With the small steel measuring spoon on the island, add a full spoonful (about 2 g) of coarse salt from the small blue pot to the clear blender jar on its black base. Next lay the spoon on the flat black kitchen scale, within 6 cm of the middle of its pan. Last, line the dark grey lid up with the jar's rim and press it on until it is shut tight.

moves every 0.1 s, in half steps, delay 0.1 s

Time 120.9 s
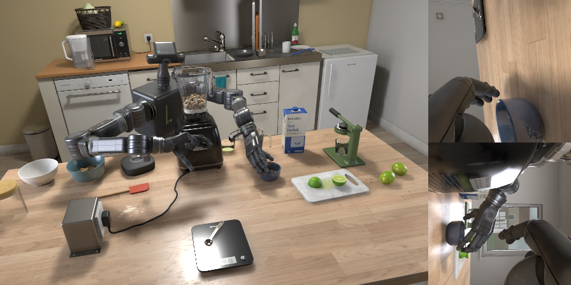C527 R473642511581548466554465577096t515488623i524605625m506607625r490540566l479539560e354638540 L536667528567567468544500590096t515512623i522395624m504394625r487393622l472395602e510636643

L504512501
L502510502
hold
L501500504
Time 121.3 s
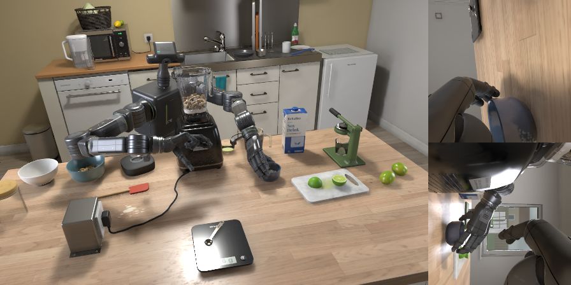C527 R473642511581548466554465577096t515488623i524605625m506607625r490540566l479539560e354638540 L537670528567567468544500590096t515512623i522395624m504394625r487393622l472395602e509639642

Lt500492502i499506501m500503500r500503500l500502501
Lt500490502i499512501m500508500r500508500l500506503
Lt500491501i500509501m500512500r500512500l500508504
Lt500495500i500505500m500511500r500511500
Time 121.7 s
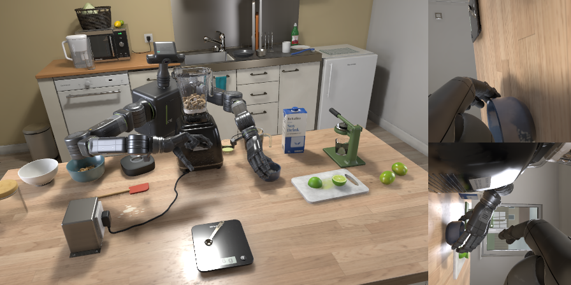C527 R473642511581548466554465577096t515488623i524605625m506607625r490540566l479539560e354638540 L537670528567567468544500590088t515504625i521404626m504399625r487399622l472400604e509639642

Lt500501500i500499500m500505500r500504500l501504502
Lt500498500i500501500m500499500r500505500l501505502
Lt500486502i500506501m500502500
Lt500475501i500512501m500506500
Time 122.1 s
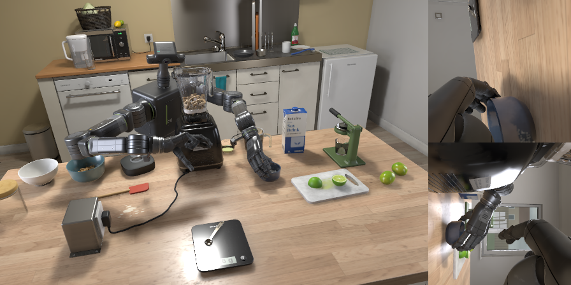C527 R473642511581548466554465577096t515488623i524605625m506607625r490540566l479539560e354638540 L537670528567567468544500590083t516504624i521405625m504405625r488408622l473406607e509639642

Lt501468500i500516501m500509500
L498492502t501471499i499517501
L498486502m500510500
L499480504i499518501
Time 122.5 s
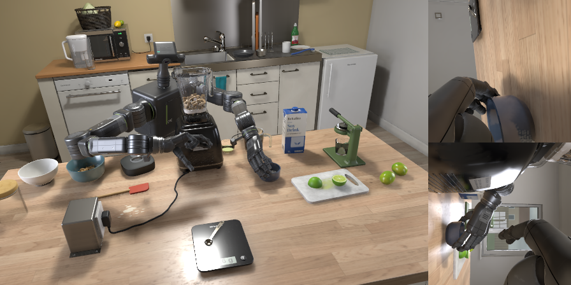C527 R473642511581548466554465577096t515488623i524605625m506607625r490540566l479539560e354638540 L537670527567567468544500590079t516499625i521405626m504404625r488410622l473408608e509639642

L499478504e497484496
R499496504 L499480504
L501482504
hold
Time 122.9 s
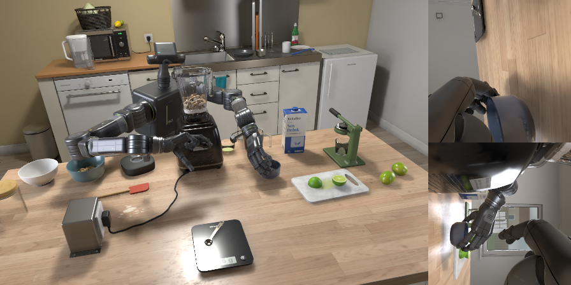C527 R473642511581548466554464577096t515488623i524605625m506607625r490540566l479539560e354639540 L537666527567567468544500590079t516499625i521405626m504404626r488410622l473408608e509636642

L499494504
hold
hold
hold
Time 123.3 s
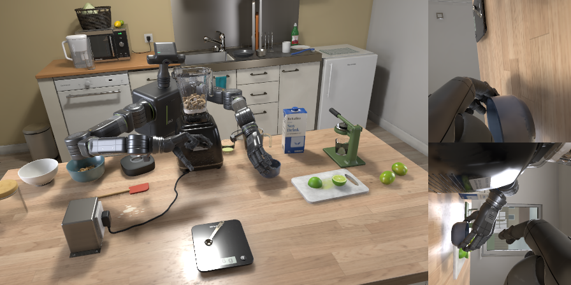C527 R473642511581548466554465577096t515488623i524605625m506607625r490540566l479539560e354639540 L537665527567567468544500590079t516499625i521405626m504404626r488410622l473408608e509636642

hold
hold
L497496506t499473499m501511500
hold
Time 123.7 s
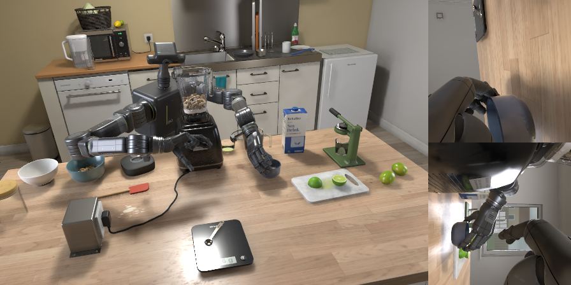C527 R473642511581548466554465577096t515488623i524605625m506607625r490540566l479539560e354639540 L537665528567567468544500590079t516499625i521405626m504404626r488410622l473408608e509636642

hold
hold
L516496510500492500500
L533496520500484500500
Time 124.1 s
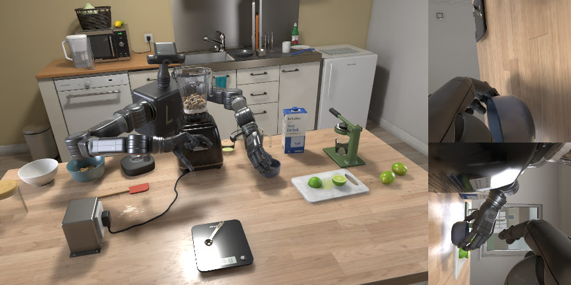C527 R473642511581548466554465577096t515488623i524605625m506607625r490540566l479539560e354639540 L538665528567567468543500590079t516499625i521405626m504404626r488410622l473408608e510636642

L551494529498478500500
L562496536498474500500
L568496539500470500500
L570496541500468500500
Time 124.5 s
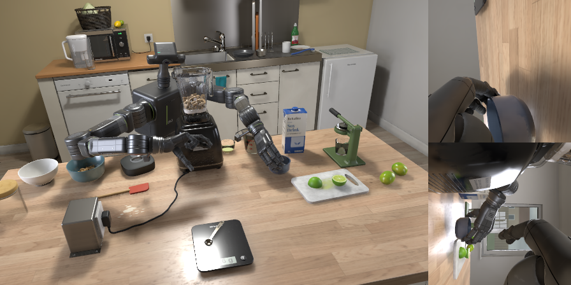C527 R473642511581548466554465577096t515488623i524605625m506607625r490540566l479539560e354639540 L550665534572567480526500596079t516499625i521405626m504404626r488410622l473408608e512635644

L568496541500466500500
L569496543500468500500
L566496541500468500500
L562498542500470500500
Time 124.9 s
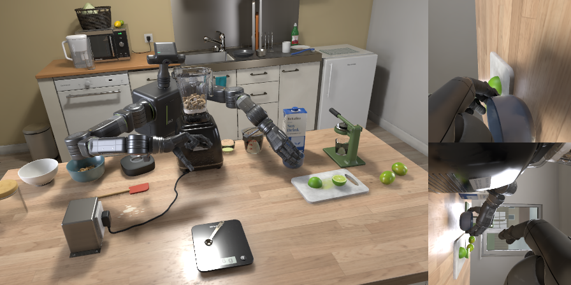C527 R473642511581548466554465577096t515488623i524605625m506607625r490540566l479539560e354639540 L566665543574567498502500600079t516499625i521405626m504404626r488410622l473408608e512634644

L543502532500478498500
L530508524500484498500
L514512512
L503512506500498500500
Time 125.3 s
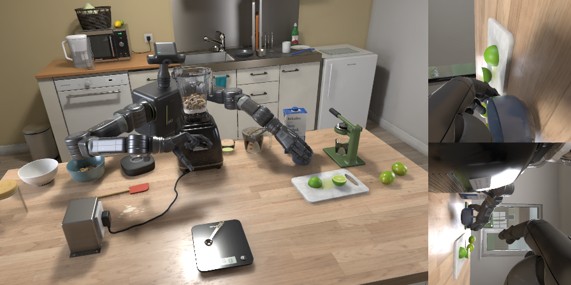C527 R473642511581548466554465577096t515488623i524605625m506607625r490540566l479539560e354639540 L575667550574567510486500599079t515499625i521405626m504404626r488410622l473408608e510635642

L497510505
L497508505t500480500i499514501m500508500
L499504504t500493501i500505501m500503500
Lt500501500i500499500m500499500r500499500l500499500
